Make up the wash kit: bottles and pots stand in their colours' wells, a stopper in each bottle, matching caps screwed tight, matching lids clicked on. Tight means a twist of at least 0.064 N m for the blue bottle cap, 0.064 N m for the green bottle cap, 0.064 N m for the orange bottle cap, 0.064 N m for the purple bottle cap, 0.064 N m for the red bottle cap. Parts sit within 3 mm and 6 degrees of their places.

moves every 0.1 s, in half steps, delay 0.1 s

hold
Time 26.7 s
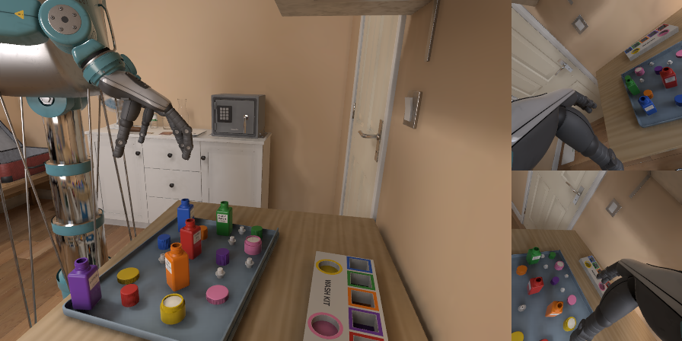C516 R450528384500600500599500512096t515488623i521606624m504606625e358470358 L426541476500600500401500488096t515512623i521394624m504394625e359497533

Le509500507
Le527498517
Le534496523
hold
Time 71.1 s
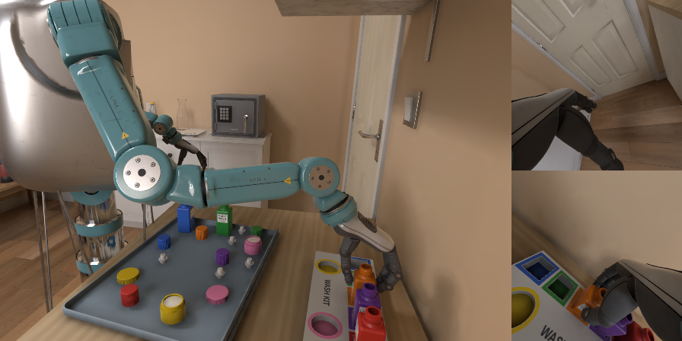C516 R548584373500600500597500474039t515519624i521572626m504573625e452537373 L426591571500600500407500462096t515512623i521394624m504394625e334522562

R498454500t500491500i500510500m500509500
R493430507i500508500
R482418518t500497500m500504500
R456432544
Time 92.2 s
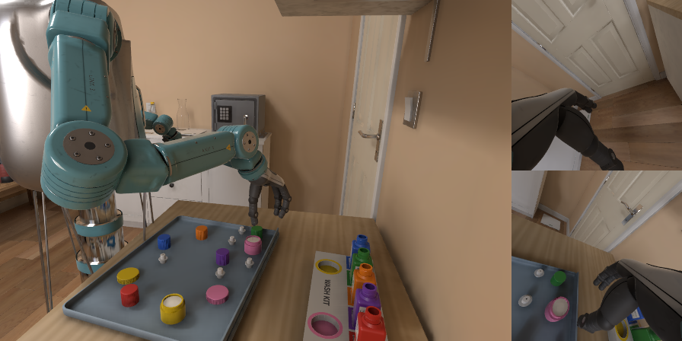C516 R500578422500600500570500571061t515509625i521585625m504585625e438525348 L426591571500600500407500462096t515512623i521394624m504394625e334522562

R479546508500484500500
R496532504502492500500
R500518500
hold
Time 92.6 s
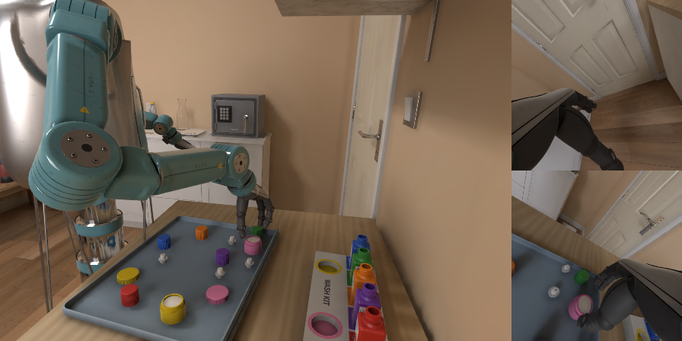C516 R496586424500600500562500578061t515509625i521585625m504585625e437526349 L426591571500600500407500462096t515512623i521394624m504394625e334522562

hold
R500500500
hold
R500504500t500504500i500497500m500497500
R500518498t500506500i500495500m500495500
R500534498t500506500i500495500
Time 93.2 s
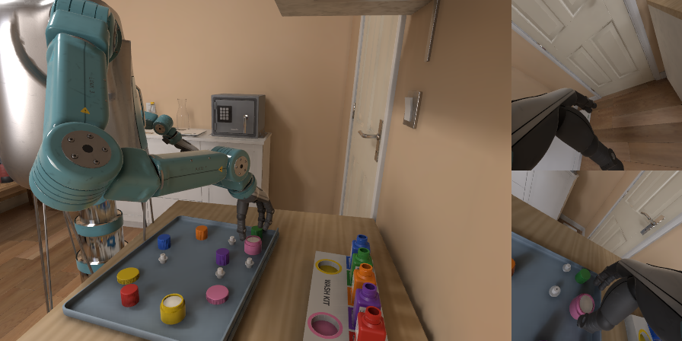C516 R496587424500600500562500578058t515510625i521583625m504583625e437527349 L426591571500600500407500462096t515512623i521394624m504394625e334522562

R500538498t500505500i500495500m500495500
R500532500t500504500i500495500m500495500
R500518500498500500500t500504500i500495500m500495500
Rt500504500i500495500m500495500
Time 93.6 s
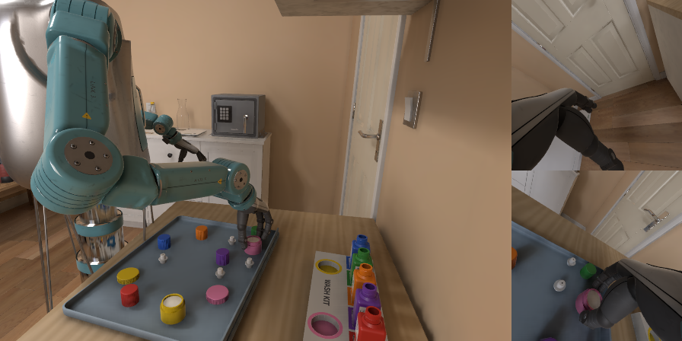C516 R496594423500600500562500578046t515516625i521577625m504577625e436529351 L426591571500600500407500462096t515512623i521394624m504394625e334522562

Rt500504500i500495500m500495500
R498496500t500504500i500495500m500495500
R500478498t500500499i500499500m499500500
R505458492t500506499i500498500m500500499
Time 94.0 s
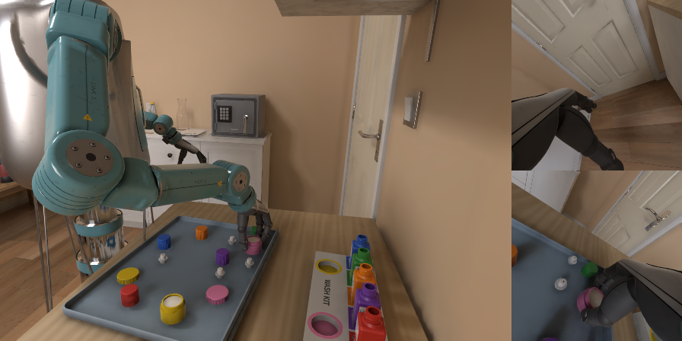C516 R496594423500600500562500578039t515518625i521572626m504572625e436528350 L426591571500600500407500462096t515512623i521394624m504394625e334522562

R515442471500502500500t500511498i500495499m500498499
R525438446t501514498i500492498m500496499
R536448417500502500500
R546466398502504500500t501513498i499491498m500495499
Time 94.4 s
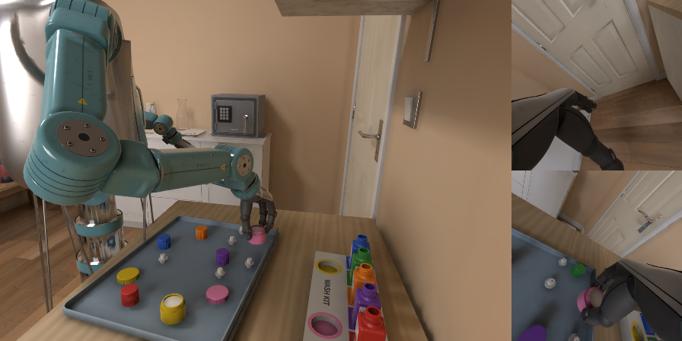C516 R500582415500600500563500578037t515520624i521572625m504573625e439516342 L426591571500600500407500462096t515512623i521394624m504394625e334522562

R551484386e514416461
R553496385500504500500
R553502383498506500500
R553502383498506500500
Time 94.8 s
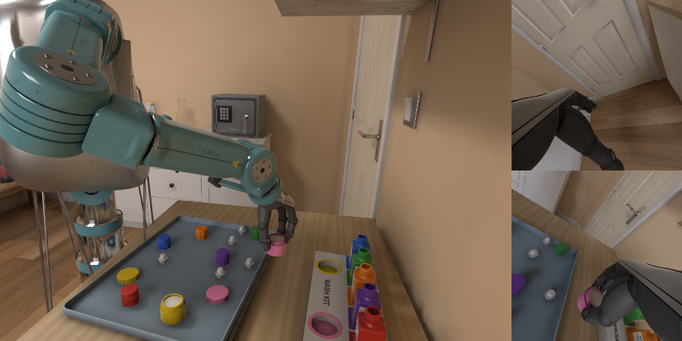C516 R511579391500600500565500576037t515521624i521572625m504572625e442501335 L426591571500600500407500462096t515512623i521394624m504394625e334522562

R553504385500504500500
R551504386500504500500
R546508398
R538516413498502500500
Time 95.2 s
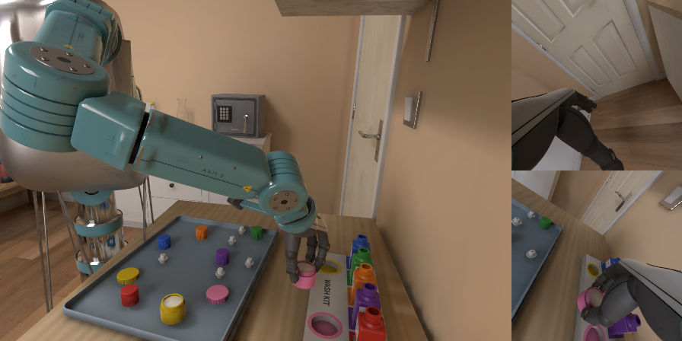C516 R522579367500600500568500574037t515521624i521572625m504572625e443506338 L426591571500600500407500462096t515512623i521394624m504394625e334522562

R525526444
R513532471
R505526490
R500514498500502500500
